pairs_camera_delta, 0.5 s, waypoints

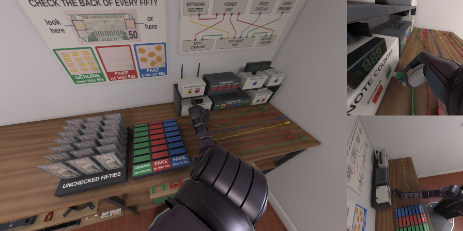R 204 -15 837, -8 16 98, 99 -7 9, 5, tips 11 26 104, 13 49 105, 6 38 53, -9 36 47, -19 35 43. Base. Head -52 45. Camera 624, 0 -71 -71

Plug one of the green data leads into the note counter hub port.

position x=+0 y=-6 z=+9 grip=-5 thumb thumb_x=+4 thumb_y=+21 thumb_z=-7 index index_x=+4 index_y=-21 index_z=-10 middle middle_x=+0 middle_y=+0 middle_z=+0 ring ring_x=+0 ring_y=+0 ring_z=+0 little little_x=+0 little_y=+0 little_z=+0 | base forward=+0 left=+0 turn_left=+0.0 | head pan=+0.1 tilt=+0.0
